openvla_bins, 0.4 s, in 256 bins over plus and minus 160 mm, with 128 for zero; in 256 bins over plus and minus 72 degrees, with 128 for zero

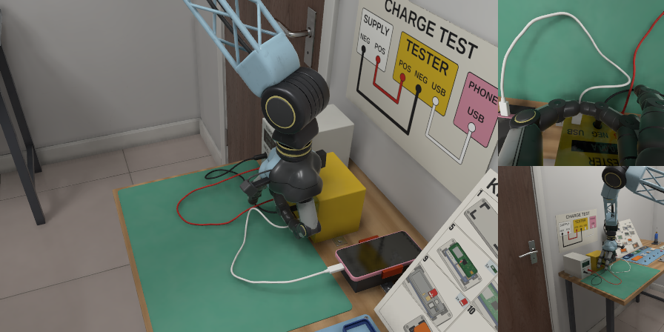R 81 110 930, 3 77 64, -46 -56 69, 0, tips 0 -13 159, 30 101 174, 0 6 161, -30 100 174. Camera 692, 0 -80 -60

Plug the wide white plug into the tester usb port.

128 128 128 128 128 128 23 128 119 129 128 143 116 128 142 130 128 143 117
